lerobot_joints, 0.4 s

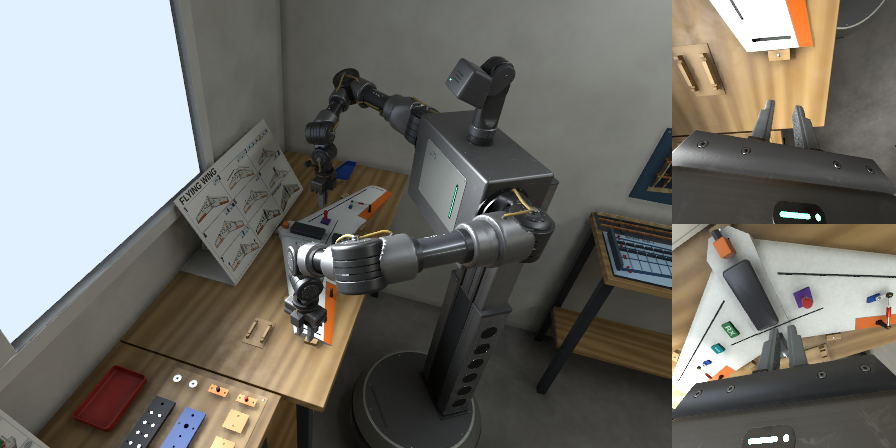R joints 96 73 -121 128 -69 -14 5, 333 -442 161, 0 0 -100, -69 -72 0, 12. L joints 94 7 -127 90 -54 3 -148, 516 103 122, 0 0 -100, -63 78 0, 26. Torso joints 912. Base. Camera 672 842 1116, -23 -75 -62, -96 26 4
{"right_j1.pos": 95.6, "right_j2.pos": 73.5, "right_j3.pos": -120.8, "right_j4.pos": 127.5, "right_j5.pos": -68.6, "right_j6.pos": -13.7, "right_j7.pos": 4.9, "right_grip.pos": 11, "left_j1.pos": 93.5, "left_j2.pos": 7.3, "left_j3.pos": -126.5, "left_j4.pos": 90.2, "left_j5.pos": -53.9, "left_j6.pos": 3.2, "left_j7.pos": -148.1, "left_grip.pos": 24, "t1.pos": 912.3, "forward.pos": 0.0, "left.pos": 0.0, "turn_left.pos": 0.0}

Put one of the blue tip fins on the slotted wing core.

{"right_j1.pos": 99.1, "right_j2.pos": 81.8, "right_j3.pos": -119.3, "right_j4.pos": 127.4, "right_j5.pos": -73.0, "right_j6.pos": -11.1, "right_j7.pos": -3.6, "right_grip.pos": 20, "left_j1.pos": 93.6, "left_j2.pos": 7.4, "left_j3.pos": -126.4, "left_j4.pos": 90.6, "left_j5.pos": -53.9, "left_j6.pos": 3.0, "left_j7.pos": -147.8, "left_grip.pos": 24, "t1.pos": 912.3, "forward.pos": 0.0, "left.pos": 0.0, "turn_left.pos": 0.0}
